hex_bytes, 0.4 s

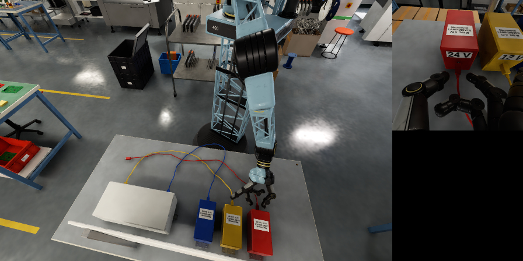R 288 855 230, -14 66 -74, -98 0 19, 38, tips 0 -31 176, 30 127 155, 0 30 178, -30 -25 119. Base. Camera 1712, -1 78 63, 100 2 0

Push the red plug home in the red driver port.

7EE7F97F8800800800C01800800800800800800800800800800800800800800800
